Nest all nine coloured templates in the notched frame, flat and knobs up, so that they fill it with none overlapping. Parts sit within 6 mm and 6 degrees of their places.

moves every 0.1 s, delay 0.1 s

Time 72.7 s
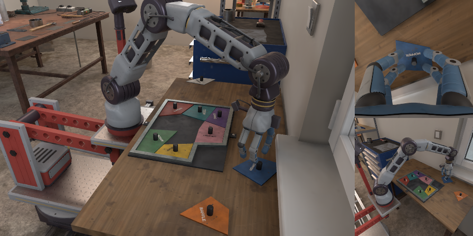C530 R558622415500600500567500574040t518472647i518528647m482528646r482472646e492538478

R501512499t500505500i500495500m500496500r500505500
R502518499t500505500i500495500m500496500
R501518499t500501500i500498500m500499500r500501500
R501513500t500505498i500493498m500493498r500507498
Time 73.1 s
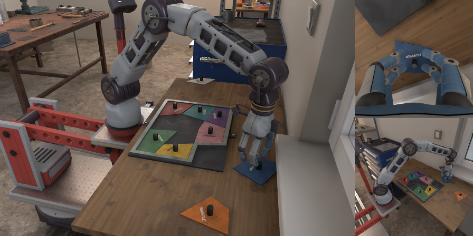C530 R559627415500600500567500574031t518477647i518523647m482524646r482476646e493540477

Rt500501500i500499500m500500501r500501500
Rt500502500i500498500m500499500r500502500
Rt500505499i500493498m500493498r500507498
Rt500499500i500501500m500500501r500499500
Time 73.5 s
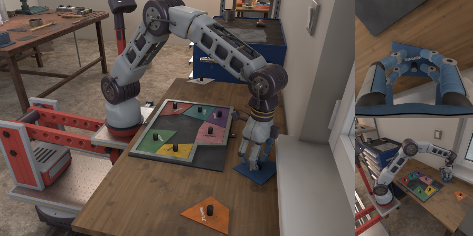C530 R559630415500600500567500574025t518479646i518521646m482522646r482479646e493540477

Rt500497501i500504501m500496501r500505500
Rm500494499r500506499
hold
Rt500499500i500501500m500492497r500507498
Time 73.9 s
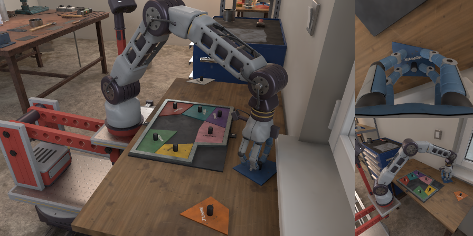C530 R559630415500600500567500574029t518478647i518522647m482516646r482485645e493540477

Rm500492497r500507498
Rr500507497
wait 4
R500491500
R500484501
R497481505
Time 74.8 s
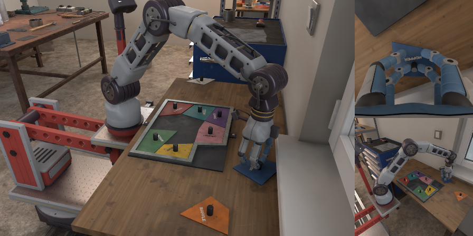C530 R559627415500600500567500574030t518477647i518523647m482514645r482486644e493539478

R493486507
R494491506
R497497502
R500500500501500500500
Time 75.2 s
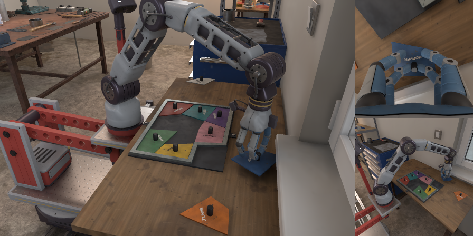C530 R557623417500600500567500574030t518477647i518523647m482514645r482486644e490537480

R500500500
hold
hold
hold
